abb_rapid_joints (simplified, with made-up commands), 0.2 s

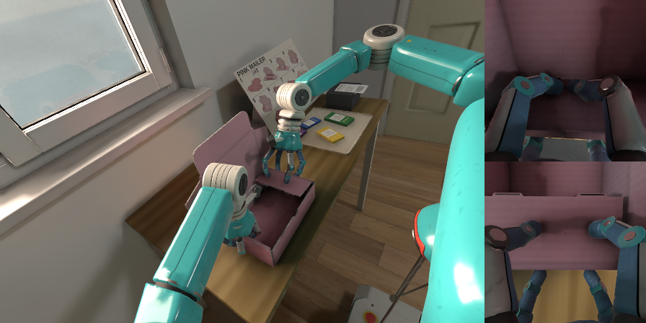R joints 98 54 -83 101 111 -57 107, 482 -69 816, 0 46 -89, 72 -62 -32, 66, tips 0 -40 123, 39 0 122, 0 40 123, -40 0 123. L joints 81 45 -62 103 81 -96 117, 482 146 768, 7 2 -100, -71 -70 -6, 12, tips 0 12 120, 13 0 120, 0 -13 120, -12 0 120. Torso joints 259. Base. Camera 205 341 1273, 57 -55 -61, -78 -59 -20
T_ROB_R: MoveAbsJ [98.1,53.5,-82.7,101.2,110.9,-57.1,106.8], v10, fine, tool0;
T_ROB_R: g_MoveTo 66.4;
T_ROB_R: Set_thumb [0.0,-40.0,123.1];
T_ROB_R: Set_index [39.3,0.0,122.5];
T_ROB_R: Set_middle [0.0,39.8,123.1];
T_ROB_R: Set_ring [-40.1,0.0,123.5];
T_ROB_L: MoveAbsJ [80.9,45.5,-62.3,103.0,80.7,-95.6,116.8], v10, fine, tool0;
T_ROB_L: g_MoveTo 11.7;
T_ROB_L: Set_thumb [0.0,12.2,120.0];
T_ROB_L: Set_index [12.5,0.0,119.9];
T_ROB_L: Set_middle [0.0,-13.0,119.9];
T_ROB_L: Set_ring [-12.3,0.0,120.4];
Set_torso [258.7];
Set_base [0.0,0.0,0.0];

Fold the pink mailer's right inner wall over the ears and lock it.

T_ROB_R: MoveAbsJ [103.2,47.4,-87.6,98.0,107.5,-63.5,112.6], v150, fine, tool0;
T_ROB_R: Set_thumb [0.0,-40.2,123.1];
T_ROB_R: Set_index [41.5,0.0,123.7];
T_ROB_R: Set_middle [0.0,39.3,123.2];
T_ROB_R: Set_ring [-39.3,0.0,123.3];
T_ROB_L: MoveAbsJ [80.4,45.3,-62.6,102.7,80.3,-95.1,116.6], v20, fine, tool0;
T_ROB_L: g_MoveTo 0.0;
T_ROB_L: Set_thumb [0.0,-0.8,112.0];
T_ROB_L: Set_index [-7.4,7.0,106.9];
T_ROB_L: Set_middle [1.0,7.8,106.3];
T_ROB_L: Set_ring [4.7,6.0,109.4];
Set_torso [263.0];
